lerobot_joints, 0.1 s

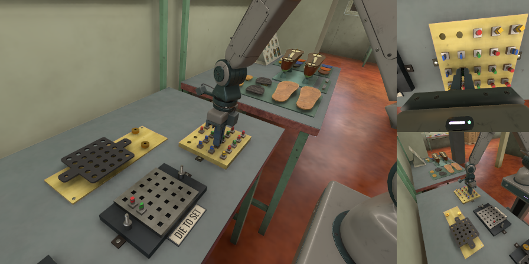R joints 22 37 2 116 -2 28 -23, 485 -152 41, 0 1 -100, 10 -100 -1, 6. Torso joints 545. Base. Camera 208 360 448, 48 -69 -55, -78 -62 9
{"j1.pos": 21.6, "j2.pos": 36.7, "j3.pos": 2.1, "j4.pos": 115.8, "j5.pos": -2.2, "j6.pos": 27.7, "j7.pos": -23.4, "grip.pos": 5, "t1.pos": 544.9, "forward.pos": 0.0, "left.pos": 0.0, "turn_left.pos": 0.0}

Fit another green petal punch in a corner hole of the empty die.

{"j1.pos": 21.7, "j2.pos": 35.7, "j3.pos": 2.2, "j4.pos": 115.9, "j5.pos": -2.2, "j6.pos": 28.7, "j7.pos": -23.4, "grip.pos": 0, "t1.pos": 544.9, "forward.pos": -0.1, "left.pos": 0.0, "turn_left.pos": 0.0}
